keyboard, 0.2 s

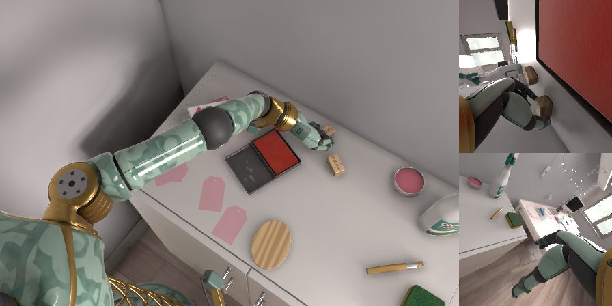R 28 693 16, 0 100 0, 98 0 -19, 81, tips 13 -10 103, 18 89 104, 3 90 105. L 169 899 481, 61 67 43, -57 0 82, 23, tips 13 -15 104, 13 -64 105, 5 -36 63. Camera 922, -5 90 44, 100 6 0

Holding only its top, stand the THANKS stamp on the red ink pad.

L> d1 f1 w1 x15 thumb 0 -8 0 index 0 8 0
